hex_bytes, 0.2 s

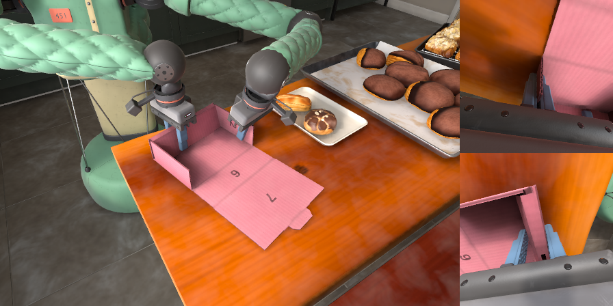R -134 496 572, 1 100 -1, -72 2 69, 30. L 28 499 603, -21 95 22, -70 1 -72, 2. Base. Camera 1270, -1 68 73, 100 1 0

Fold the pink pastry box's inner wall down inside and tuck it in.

7F98327E7802808803CF5800800800800800800FF3800800800
